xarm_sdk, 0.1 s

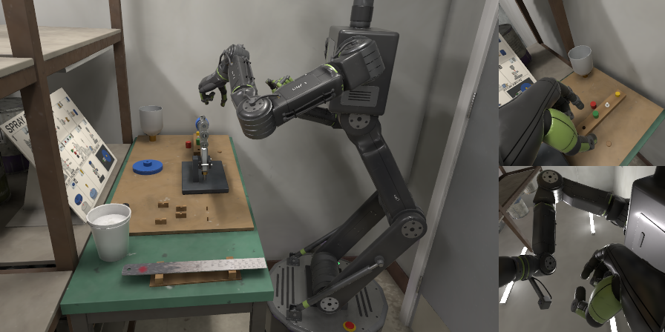R 290 -52 306, 64 30 70, -51 85 10, 5, tips 18 33 106, 18 62 108, 7 44 74, -10 40 66, -21 39 59. L 481 -25 216, -6 -41 -91, -99 15 0, 28, tips 15 -17 124, 15 -76 125, 6 -44 74, -10 -40 66, -21 -39 59. Base. Camera 242 1243 534, 7 -91 -40, -99 -10 4
right.set_servo_cartesian([290.3, -52.2, 305.6, 8.2, 44.8, 36.7])
right.set_gripper_position(43)
right.move_thumb(17.5, 32.9, 106.2)
right.move_index(18.1, 61.6, 108.2)
right.move_middle(6.5, 44.0, 74.3)
right.move_ring(-9.9, 40.0, 65.8)
right.move_little(-21.0, 38.9, 59.4)
left.set_servo_cartesian([481.3, -25.0, 216.5, -179.8, -24.2, -98.9])
left.set_gripper_position(249)
left.move_thumb(14.9, -16.8, 124.5)
left.move_index(14.9, -76.3, 125.4)
left.move_middle(6.4, -43.5, 74.4)
left.move_ring(-9.6, -40.5, 66.3)
left.move_little(-21.3, -39.3, 59.5)
base.move(0.0, 0.0, 0.0)

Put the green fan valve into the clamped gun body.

right.set_servo_cartesian([290.5, -52.6, 305.5, 8.1, 44.8, 36.6])
right.move_thumb(18.0, 32.7, 106.3)
right.move_index(18.0, 62.0, 108.2)
right.move_middle(6.5, 44.1, 74.5)
right.move_little(-20.7, 38.9, 59.5)
left.set_servo_cartesian([506.0, -51.7, 174.6, -178.1, -12.9, -108.5])
left.set_gripper_position(177)
left.move_thumb(14.9, -21.7, 124.4)
left.move_index(14.9, -71.2, 125.4)
left.move_middle(6.1, -43.2, 75.1)
left.move_ring(-9.7, -40.6, 66.2)
left.move_little(-21.6, -39.7, 58.8)
